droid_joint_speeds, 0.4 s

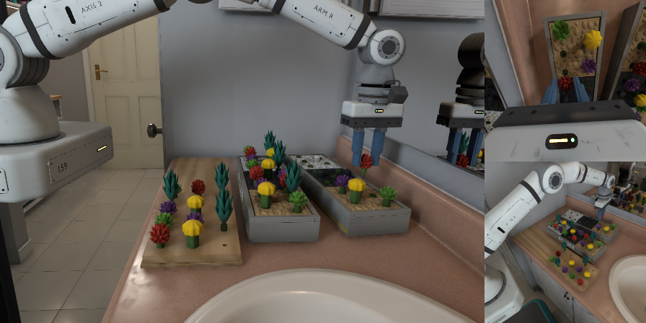R joints -5 62 54 0 65 80, 776 68 113, 0 1 -100, -96 -27 0, 30. Torso joints 554. Base. Camera 577 -630 302, -8 96 -28, 100 9 2

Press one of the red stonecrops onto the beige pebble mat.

[0.00, 0.09, 0.01, 0.00, -0.09, 0.00, 0.99, 0.000, 0.000, 0.000, 0.000]
